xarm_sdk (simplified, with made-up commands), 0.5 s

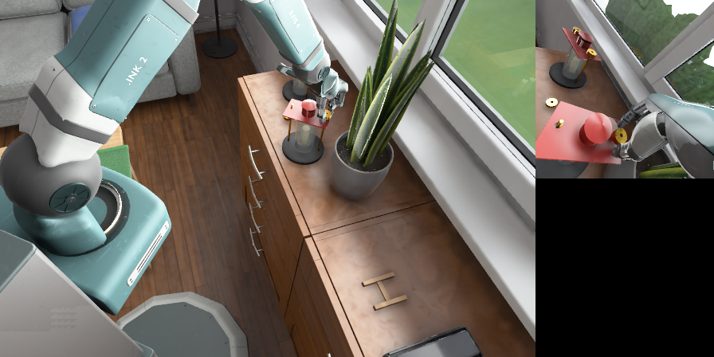R 618 -262 162, -1 0 -100, 89 -45 -1, 16, tips 9 25 125, 22 67 126, 7 44 70. Base. Camera -90 -353 810, 56 19 -80, 37 -93 3
arm.set_servo_cartesian([618.4, -261.9, 161.7, -179.3, 0.6, 63.0])
arm.set_gripper_position(138)
arm.move_thumb(8.6, 25.0, 125.5)
arm.move_index(21.8, 67.2, 126.0)
arm.move_middle(6.8, 43.9, 69.9)
base.move(0.0, 0.0, 0.0)

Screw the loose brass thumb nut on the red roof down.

arm.set_servo_cartesian([618.4, -261.9, 161.6, -179.3, 0.3, 63.2])
arm.set_gripper_position(0)
arm.move_thumb(7.4, 40.9, 124.5)
arm.move_index(24.8, 51.7, 123.6)
arm.move_middle(6.8, 43.9, 69.1)
